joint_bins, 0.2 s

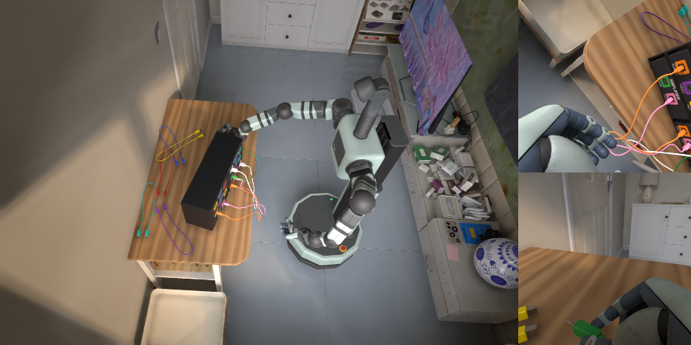R joints 74 22 83 39 47 54 35, 697 -382 56, 73 -16 -66, -21 -98 1, 2, tips 14 28 104, 13 48 106, 6 37 55, -8 35 48. L joints 155 38 -41 120 -43 -22 51, 417 306 219, 28 -94 -19, -43 -30 86, 24, tips 12 -21 104, 18 -58 106, 3 -57 105, -10 -58 102. Torso joints 715. Base. Camera 674 965 1658, -10 -54 -83, -99 9 5

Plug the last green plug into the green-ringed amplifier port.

131 147 131 165 141 136 147 0 128 128 128 128 128 128 128 128 128 128 128 128 128 128 128 128 128 128 128 74 128 128 128 128 128 128 128 128 128 128 128 128 128 128 128 128
